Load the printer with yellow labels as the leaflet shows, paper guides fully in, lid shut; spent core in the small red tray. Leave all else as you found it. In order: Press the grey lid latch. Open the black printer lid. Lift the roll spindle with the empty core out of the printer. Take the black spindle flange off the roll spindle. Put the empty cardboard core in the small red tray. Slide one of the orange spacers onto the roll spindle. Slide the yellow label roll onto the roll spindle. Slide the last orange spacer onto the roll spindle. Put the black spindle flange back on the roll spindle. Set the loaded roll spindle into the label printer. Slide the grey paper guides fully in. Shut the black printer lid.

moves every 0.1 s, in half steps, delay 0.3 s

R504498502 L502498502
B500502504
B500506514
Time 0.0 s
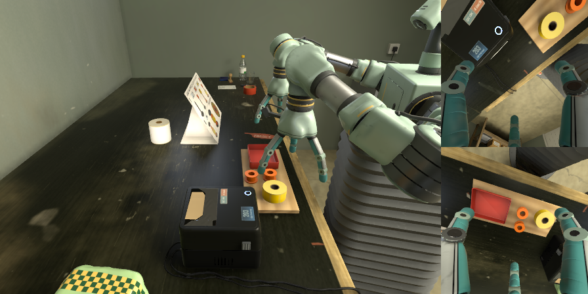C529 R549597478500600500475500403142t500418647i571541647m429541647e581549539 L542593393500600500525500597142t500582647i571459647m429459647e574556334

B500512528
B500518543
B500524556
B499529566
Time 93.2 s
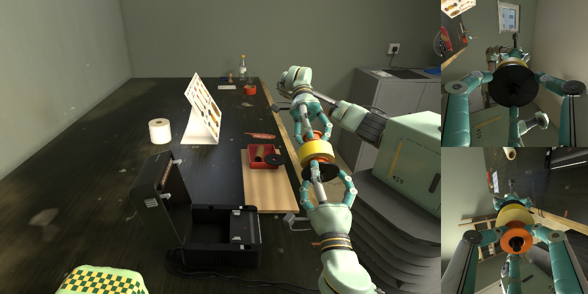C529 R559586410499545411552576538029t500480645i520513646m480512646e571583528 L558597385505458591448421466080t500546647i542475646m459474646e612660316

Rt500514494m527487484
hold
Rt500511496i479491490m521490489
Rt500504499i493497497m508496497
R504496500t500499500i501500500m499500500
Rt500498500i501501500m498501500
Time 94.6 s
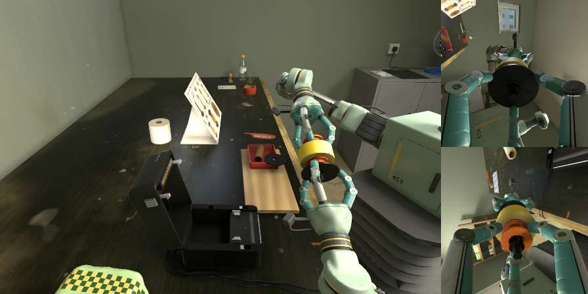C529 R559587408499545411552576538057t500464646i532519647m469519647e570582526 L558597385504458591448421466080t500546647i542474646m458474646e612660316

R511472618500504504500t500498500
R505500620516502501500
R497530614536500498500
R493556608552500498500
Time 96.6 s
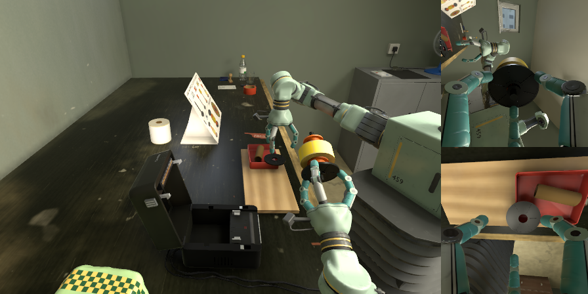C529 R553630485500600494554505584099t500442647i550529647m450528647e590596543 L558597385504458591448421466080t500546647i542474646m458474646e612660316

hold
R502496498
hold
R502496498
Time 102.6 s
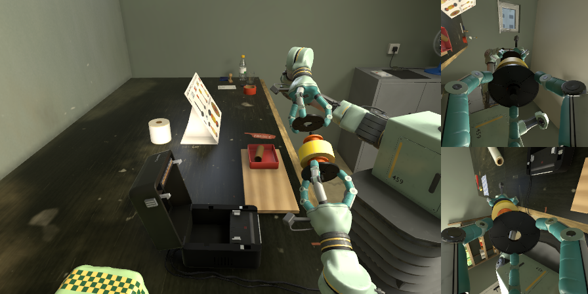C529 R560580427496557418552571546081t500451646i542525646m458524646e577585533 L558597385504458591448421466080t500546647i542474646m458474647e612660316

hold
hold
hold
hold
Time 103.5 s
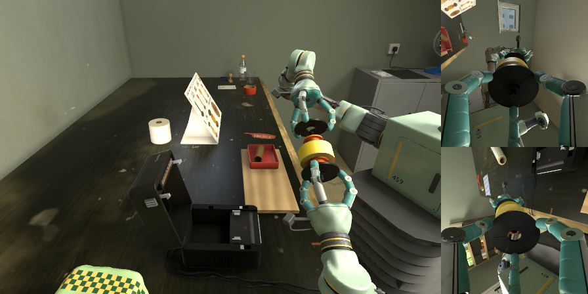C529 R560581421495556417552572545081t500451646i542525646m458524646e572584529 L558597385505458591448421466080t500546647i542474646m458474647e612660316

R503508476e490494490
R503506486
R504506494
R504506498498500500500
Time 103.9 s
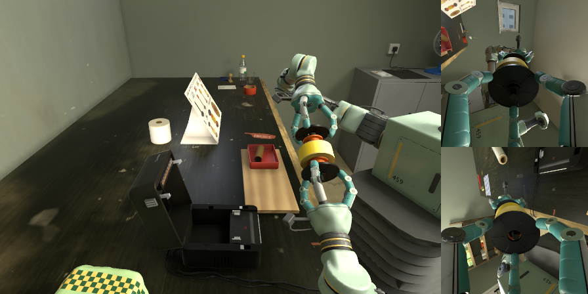C529 R560583416495555417552573545081t500451646i542525646m458524646e570583527 L558597385504458591448421466080t500546647i542474646m458474647e612660316

R502506500494500500500
R502504500488500501500 Lt501474493m538519486
R502504500482500501500
R504504500478500501500
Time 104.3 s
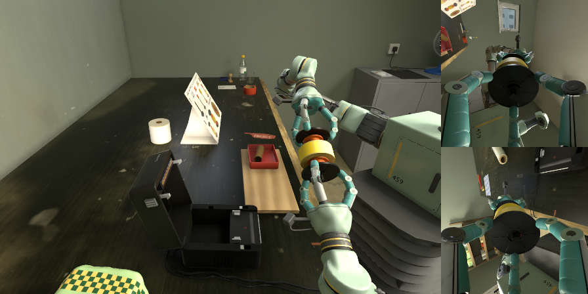C529 R560584415495555416552573545081t500451646i542525646m458524646e570583526 L558597385505458591448421466080t500546647i542474646m458474647e612660316

R504502498478500501500
R504500496480500501500
R504498494484500501500i462479485m538479486
hold
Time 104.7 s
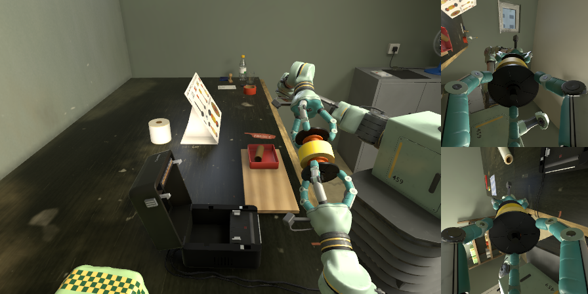C529 R559585415495547412551577538081t500451646i542524646m458524646e571586529 L558597385504459591448421467080t500546646i542474646m458474646e612660316

hold
hold
hold
hold
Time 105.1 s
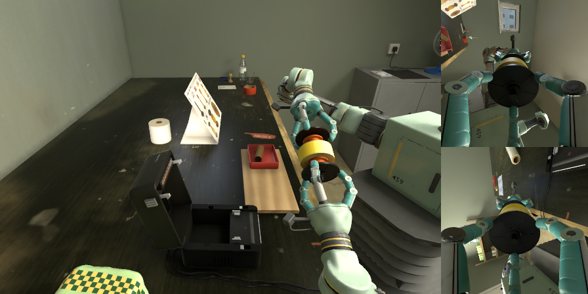C529 R560585414495540408551580532081t500451646i542524646m458525646e573590531 L558597385505458591448421467080t500546646i542474646m458474646e612660316

R504498494
R502500490
R503502486
R501502486
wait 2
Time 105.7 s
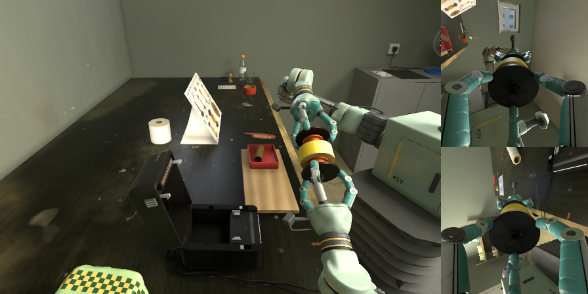C529 R560585414495539408551580531081t500451646i542524646m458525646e573590531 L558597385505458591448421466080t500546646i542474646m458474646e612660316

R504496498
R504496502
R504494504
R502494506i461480485m538478486
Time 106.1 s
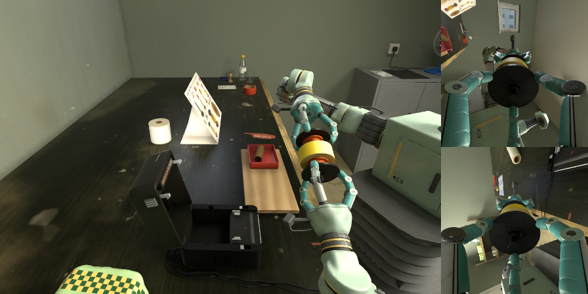C529 R559586413495540408551580532081t500451646i542524646m458525646e572590530 L558597385504458591448421466080t500546646i542474646m458474646e612660316

R502494506 Lt501474493i459520485m538520486
hold
hold
R504496500
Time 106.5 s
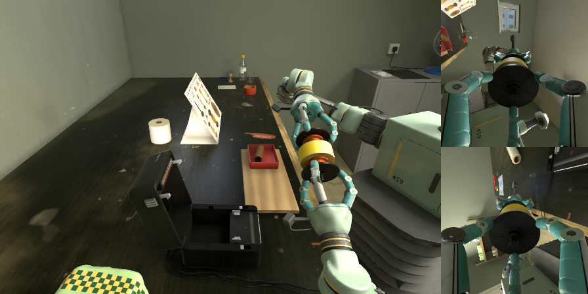C529 R560586413495540408551580532081t500451646i542524646m458525646e572590531 L558597385505458591448421466080t500546646i542474646m458474646e612660316

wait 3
R504498498t500515498i479489496m520488496
R504498496t500500499i500500501m500500501
Rt500499500i501501500m499501500
Rt500498500i502501500m498501500
Rt500497500i502501499m498501499
Rt500493500i506503500m494503500
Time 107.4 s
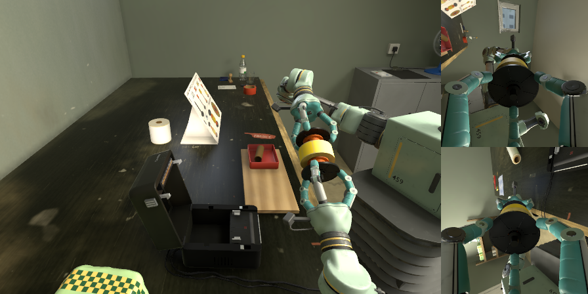C529 R560585413495540408551580532084t500450646i543525647m457525647e573590531 L558597385505458591448421466080t500546646i541474646m458474646e612660316

hold
R502496500
R505492514
R505484530
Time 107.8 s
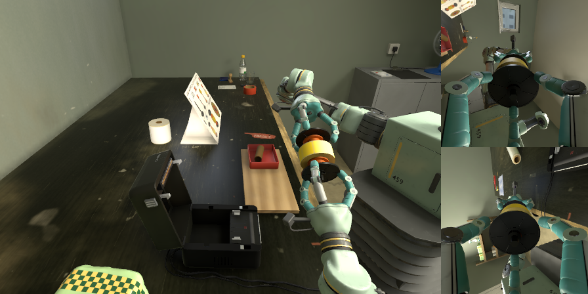C529 R560585413495540408551580531095t500444646i548528647m452528647e573590531 L558597385504458591448421466080t500546646i541474646m458474646e612660316

R508478544
R508474552500502500500 L504496500500500500500
R509466556506508500500 L504496500492500500500
R511458558512518497500 L504494498482500501500
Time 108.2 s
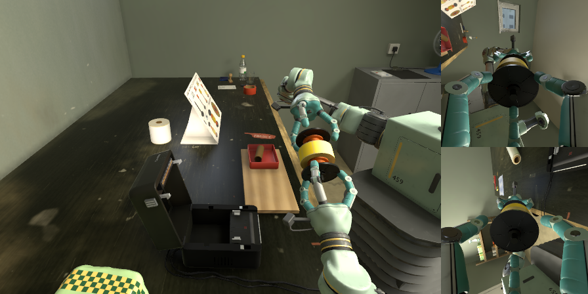C529 R560585415495540408551580531100t500442646i550529647m450529647e574590532 L558597385504458591448421466080t500546646i541474646m458474646e612660316

R512452548520528493500 L504494498474500501500
R512450534526538491500 L504492496470500501500
R513450519530546489500 L502492498468500501500
R511452512534550488500 L502492496468500501500
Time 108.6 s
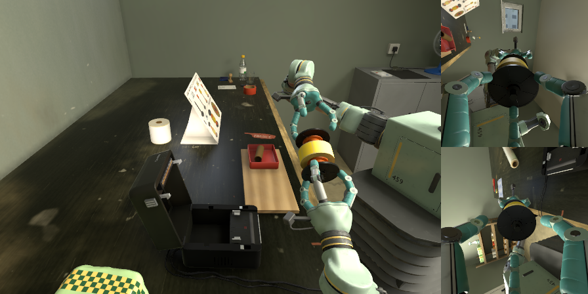C529 R560580424491542410553579531100t500442646i550529647m450529647e579590536 L558597386505463593448420470080t500546646i541474646m458474646e612658314

R510454506534552490500 L502494496468500501500
R510456502534552490500e481386437 L504494498468500501500
R508460494534552490500 L504492498468498501500t501475493i460522485m539519486
R505464486534552488500 L504492500468500501500
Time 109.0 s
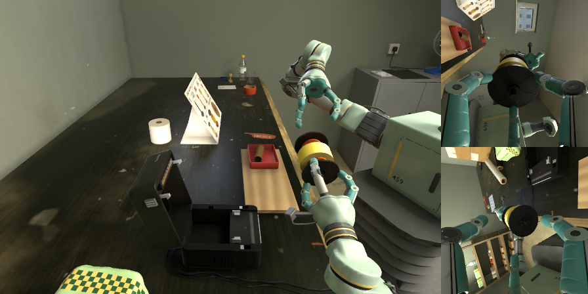C529 R561574428475556421565571529100t500442646i550529647m450529647e577582533 L558597385505479598449415484080t500546646i541474646m458474646e610650308

R501472472536552488500 L502492498476498501500
R496480456536552488500 L502496498486500501500
R489492436536550490500
R482504419534550490500
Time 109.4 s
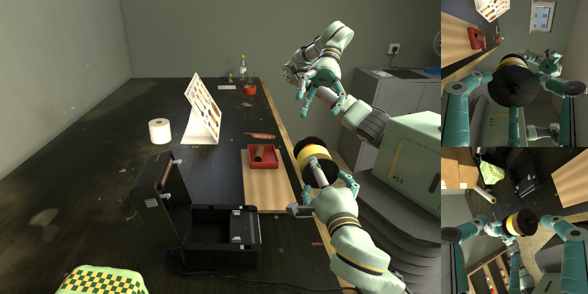C529 R561569428460570441575562522100t500442646i550529647m450529647e575565523 L558597385505496600450414499080t500546646i542474646m458473646e608641303

R478512405534550490500
R475518397534552490500
R473520393534552490500
R475520397532550491500
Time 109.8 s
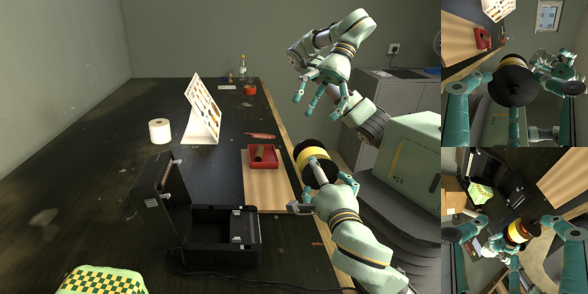C529 R559568420453581466584554512100t500442646i550529647m450529647e573547506 L558597385505500600450414503080t500546646i542474646m458473646e607637301

R483514425524536495500
R490508456
R497502484
hold
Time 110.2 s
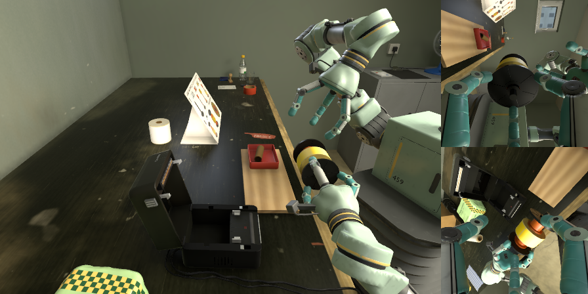C529 R555571405453588494588547498100t500442646i550529647m450529647e573534480 L558597385505500600450414503080t500546646i542474646m458473646e607637301

hold
R502498502500500500500
hold
hold
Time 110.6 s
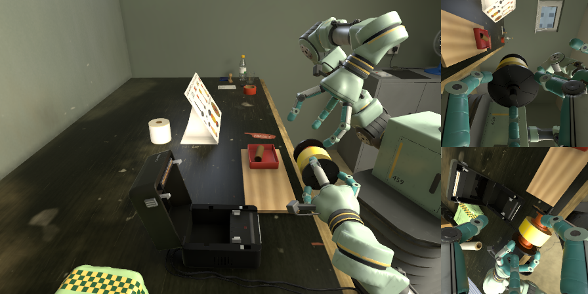C529 R554572401453588500588547495100t500442646i550529647m450529647e574531470 L558597385505500600450414503080t500546646i542474646m458473646e607637301

hold
hold
hold
hold
L502496504
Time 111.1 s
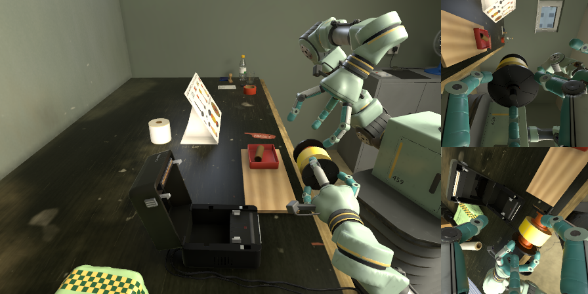C529 R554572401453588500588547495100t500442646i550529647m450529647e574531470 L558597385505500600450414503080t500546646i542474646m458473646e607637301

R502498504
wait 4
R504508502t500506501i497498500m503498500
R506518500t500514501i490494500m510494500
R508526500i490494500m510494500 L502496502
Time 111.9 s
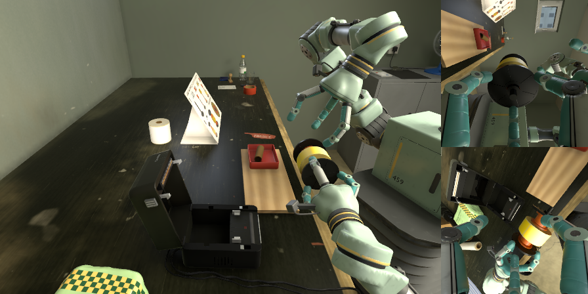C529 R554572401453588500588547495100t500442646i550529647m450529647e574531470 L558597385505500600450414503080t500546646i542474646m458473646e607637301

R508530498t500507500i490494500m510494500
R510532500t500509500i490494500m510494500
R510534500t500505500i491495500m509494500
R512536499t500505500i495497500m504497500
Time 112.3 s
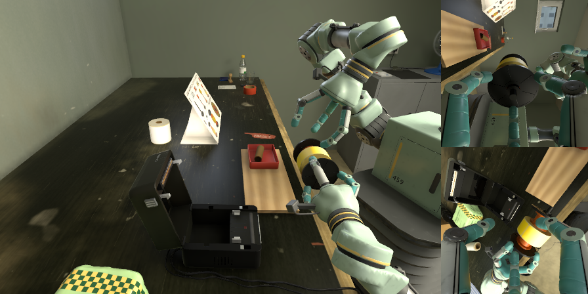C529 R554575401453588500588547495078t500455647i541524647m459524647e573532470 L558597385505500600450414503080t500546646i542474646m458473646e607637301

R510536500t500504499i496498499m503498499
R510538500t500513497i487492496m513493496
R510536500t500504499i495497499m505497499
R508526502t500498501i503502501m498501501
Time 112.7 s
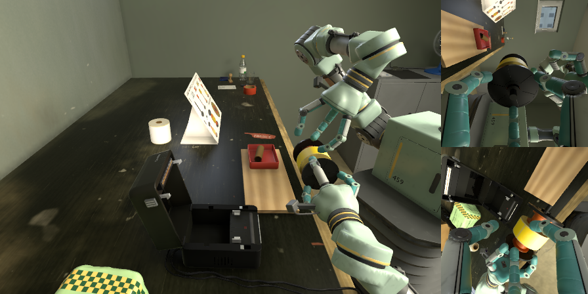C529 R555580401453588500588547495060t500461647i532519647m467519647e571534469 L558597385505500600450414503080t500546646i542474646m458473646e607637301

R506514502
Ri505504501m496503501
Rt500499500i502501500
hold
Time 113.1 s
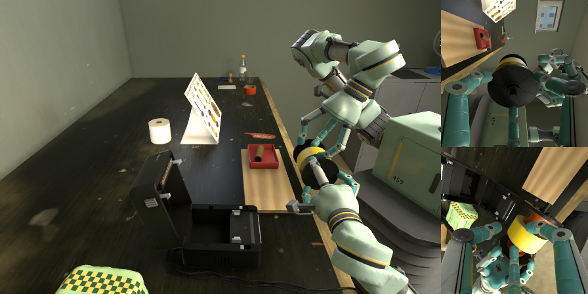C529 R556586401453588501588547495051t500466646i529516646m471516646e568536468 L558597385505500600450414503080t500546646i542474646m458473646e607637301

hold
Rt500505500i496498500m504498500 Lt501475493i459520485m538521486
hold
Rt500505500i496498500m504498500
Rt500505500i496498500m504498500
Rt500505500i496498500m499500500
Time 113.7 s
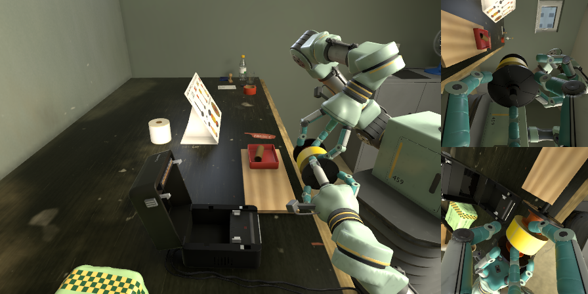C529 R556586401453588500588547495051t500467647i530517646m471517646e568537468 L558597385505500600450414503080t500546646i541474646m458474646e607637301

Rt500505500i501500500
Rt500505500i501500500
Rt500505500
Rt500505500 Lt501475493i460522485m539519486
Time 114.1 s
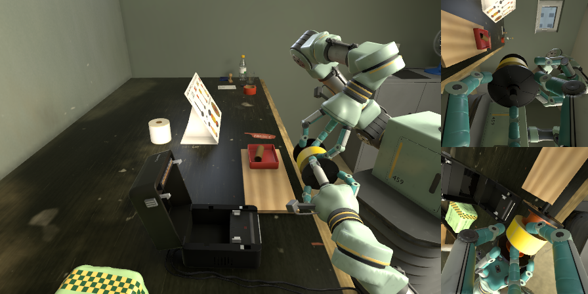C529 R556586401453588500588547495044t500473647i526515647m472516647e568537468 L558597385505500600450414503080t500546646i541473646m458474646e607637301

Rt500505500
Rt500505500
Rt500505500
Rt500505500
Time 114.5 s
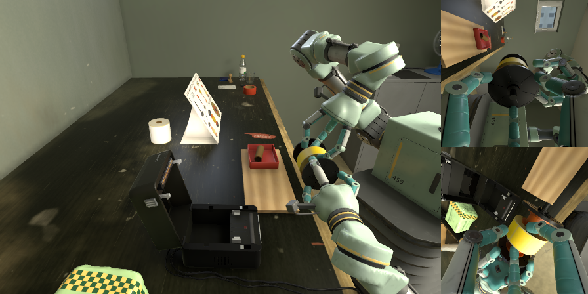C529 R556586401453588500588547495041t500479647i527515647m471516647e568537468 L558597385505500600450414503080t500546646i541474646m458474646e607637301

Rt500505500
Rt500505500
Rt500505500
Rt500505500
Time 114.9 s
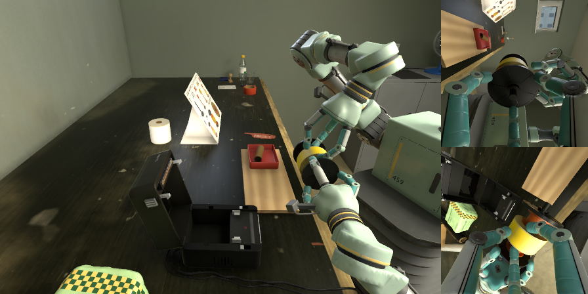C529 R556586401453588500588547495036t500486647i527515647m471516647e568537468 L558597385505500600450414503080t500546646i542474646m458473646e607637301

Rt500505500
Rt500502499i498499499m502499499
Rt500506496i490494497m510494497
Rt500502500i496498500m504498500
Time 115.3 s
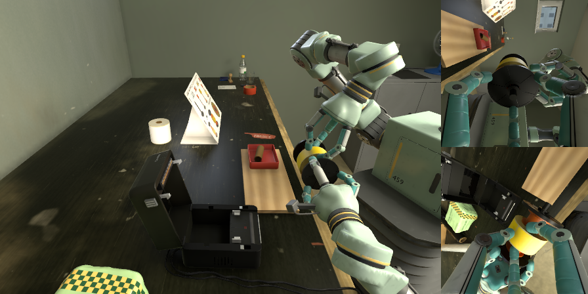C529 R556586401453588500588547495032t500492647i527515647m471516647e568537468 L558597385505500600450414503080t500546646i542474646m458473646e607637301

Rt500502499i497499499m504499499
Rt500507497i488495496m512495496
Rt500513492i480490491m520490491
Rt500512492i479489490m521489490
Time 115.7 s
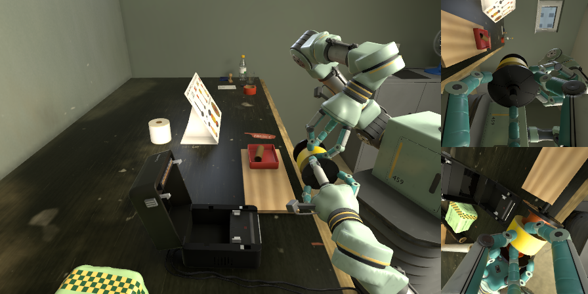C529 R556586401453588500588547495026t500496646i526513646m473514646e568537468 L558597385505500600450414503080t500546646i542474646m458473646e607637301

Rt500508494i479491489m521490490
Rt500507495m521491490 L502496502
Ri479492490
hold
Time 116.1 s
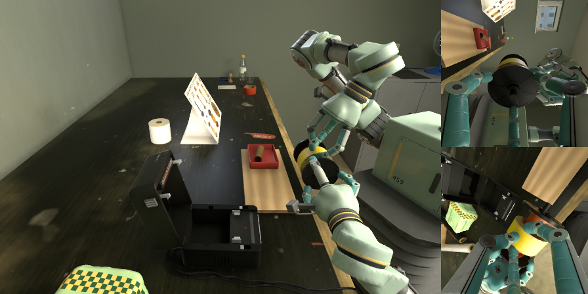C529 R556586401453588500588547495022t500501642i525512646m474513646e568537468 L558597385505500600450414503080t500546646i541474646m458473646e607637301

Rm522492490
R504498502500500498500
hold
hold
Rt500507496i478493490m522493490
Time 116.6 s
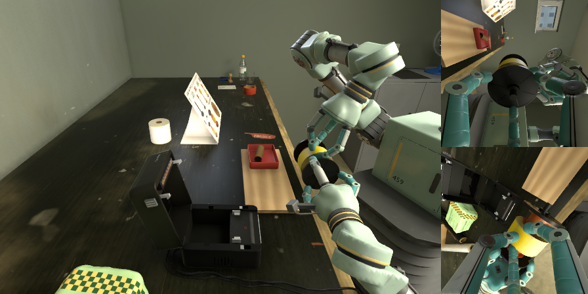C529 R556586401453588500588547495022t500501643i524512646m474512646e568537468 L558597385505500600450414503080t500546646i541474646m458473646e607637301

hold
Lt501487498i479512496m521510496
L502496500t500501500i500500501m501500500
Lt500502500i501500500m499500500
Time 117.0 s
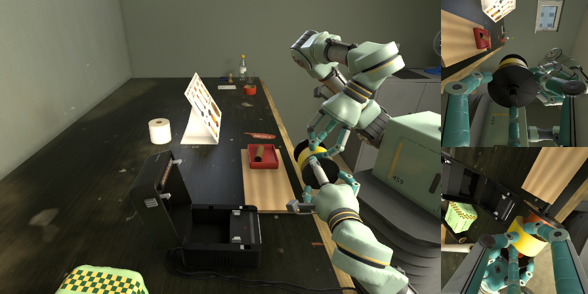C529 R556586401453588500588547495022t500501643i524512646m474512646e567537468 L558597385505500600450414503080t500545646i541474646m458473646e607637301

Rt500506496i477493490m523494490 Lt500503500i502499500m498499500
Lt500504500i502499500m498499500
R502496500 L502498502t500509500i506497500m494498500
Rt500505497i477493489m523494490 Lt500511500i509497500m490497500
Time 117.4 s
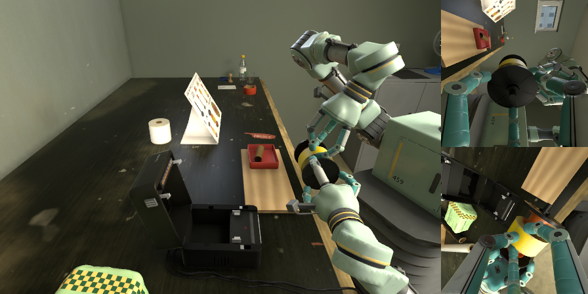C529 R556586401453588501588547495022t500501643i524512646m474513646e567537468 L558597385505500600450414503084t500547646i544472647m456472646e607637301

Li506499500m492498500
Rm524494490 L501498484m498500500
Ri476494489 L500498450
R494498508504494500500t500504498 L500498420498498504500
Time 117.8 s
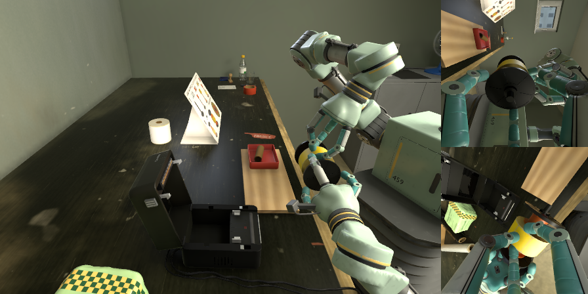C529 R556586401453588501588547495022t500501642i524512646m474513646e567537468 L558597385505500600450414502099t500556646i549470647m450470646e607637301

R479500519510480500500m524493489 L500496404494498510500m501501500
R465504520518460497500 L504494406487496523500
R454506510524442495500 L504490416482494535500
R450508496530430493500t500503498 L507488428474490545500
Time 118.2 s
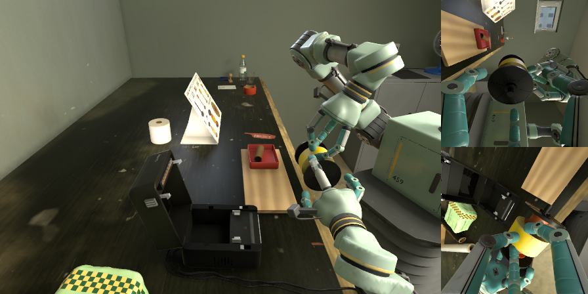C529 R556586401453588500588547495023t500501642i524513646m475514646e567537468 L558597380505500600450413502104t500560646i552470647m447469646e609636299

R449510482534422492500 L507488434470488551500
R449510472536418492500i476494489 L507488436468488555500
R451512468536416494500 L509488436467488558500
R451510468536416494500m524494489 L507488440467488558500
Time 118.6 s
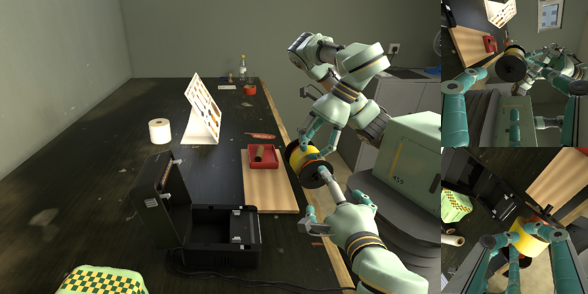C529 R550588402455589499587544521023t500501643i524513646m475514646e566539472 L558596366501508600463408507104t500560646i552470647m448470646e613631292

R451510468536416494500t500502499 L503490444466488556500
R451510468536416492500 L498492452464488556500
R449512470536416492500 L488498460462488554500
R449512472536414492500i475494488 L475504477458490552500
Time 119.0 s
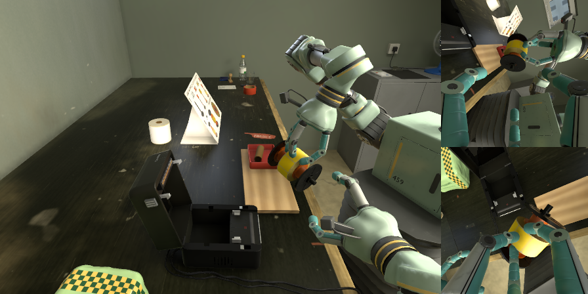C529 R542590398460591498571533562023t500501643i524513646m474514646e564541470 L558595356490522597490403521104t500560646i552470647m448470646e619624286

R451514476534414494500 L456512496456492546500
R451514480532412495500t500501499 L437520519450494542500
R451516486530412495500 L420526538446496538500
R452518492528412495500t500501500i476495489 L406532552444496537500
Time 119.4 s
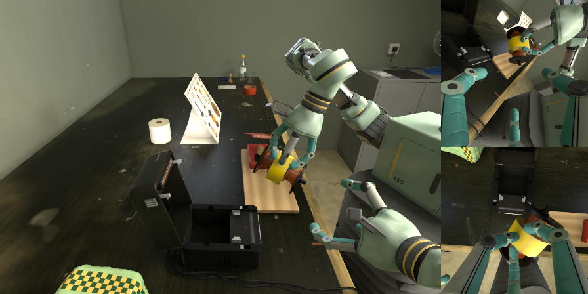C529 R535592393465594498538516591023t500501643i524513646m474514646e563542464 L556596349476535591515409539104t500560646i552470647m448470646e623619281

R452518494528412495500i475494488 L401536561441496535500
R452520498526412495500t500501500m525495489 L399538563441496535500
R452522500526412495500 L399538563440496535500
R452522502524412495500 L414530554449496528500
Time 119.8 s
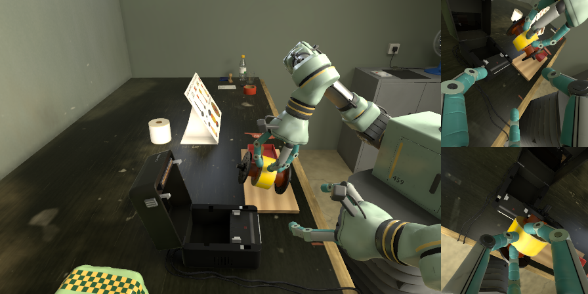C529 R527595390469595498495500600022t500501643i524513646m474514646e561544460 L545600352465551579531427561104t500560646i552470647m448470646e617612284

R454524504524412493500 L444518537465496520500
R454522506524412493500 L471508519
R454522506524412493500
R454524504522412493500t500500501i475495488
